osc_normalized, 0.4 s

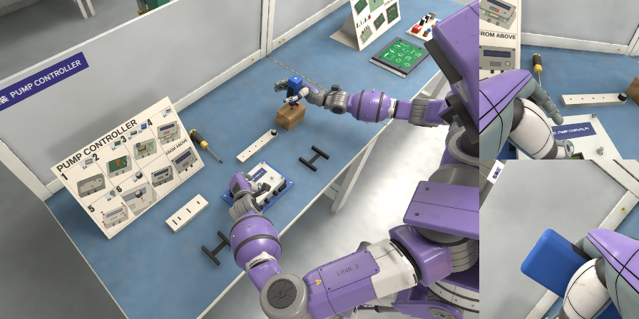R 632 -264 169, 62 79 1, 79 -62 0, 72, tips 15 3 124, 21 90 125, 4 90 125, -13 91 122. L 516 103 107, -12 -70 -70, -99 17 0, 13, tips 15 -27 124, 15 -67 125, 6 -43 75, -10 -40 66. Base. Camera 214 596 1006, 35 -48 -80, -82 -57 -2

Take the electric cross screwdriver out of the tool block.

[0.000, 0.000, 0.000, 0.000, 0.000, 0.000, -0.17, 0.001, 0.048, 0.000, 0.000, -0.044, 0.000, 0.000, -0.044, 0.000, 0.000, -0.045, 0.000, 0.000, 0.000, 0.000, 0.000, 0.000, 0.000, 0.73, 0.000, 0.000, 0.000, 0.000, 0.000, 0.000, 0.000, 0.000, 0.000, 0.000, 0.000, 0.000, 0.000, 0.000, 0.000]
